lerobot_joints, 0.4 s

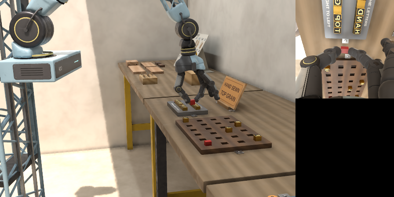R joints -5 38 4 115 -4 23 -5, 666 87 66, 8 2 -100, 96 28 8, 16, tips 0 -21 175, 30 95 176, 0 18 178, -30 94 176. Torso joints 555. Camera 630 -1322 402, -10 97 -23, 99 9 -3
{"j1.pos": -5.0, "j2.pos": 37.6, "j3.pos": 3.6, "j4.pos": 114.8, "j5.pos": -3.9, "j6.pos": 23.2, "j7.pos": -4.9, "grip.pos": 10, "thumb_x.pos": 0.0, "thumb_y.pos": -21.1, "thumb_z.pos": 175.5, "index_x.pos": 30.3, "index_y.pos": 94.7, "index_z.pos": 176.4, "middle_x.pos": 0.0, "middle_y.pos": 18.0, "middle_z.pos": 177.7, "ring_x.pos": -30.3, "ring_y.pos": 94.4, "ring_z.pos": 175.8, "t1.pos": 554.9}

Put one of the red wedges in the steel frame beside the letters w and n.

{"j1.pos": -15.7, "j2.pos": 38.0, "j3.pos": 2.1, "j4.pos": 113.8, "j5.pos": -2.8, "j6.pos": 21.9, "j7.pos": 3.6, "grip.pos": 1, "thumb_x.pos": 0.0, "thumb_y.pos": -16.4, "thumb_z.pos": 174.1, "index_x.pos": 30.3, "index_y.pos": 94.9, "index_z.pos": 176.0, "middle_x.pos": 0.0, "middle_y.pos": 9.9, "middle_z.pos": 174.6, "ring_x.pos": -30.3, "ring_y.pos": 94.5, "ring_z.pos": 175.7, "t1.pos": 554.9}
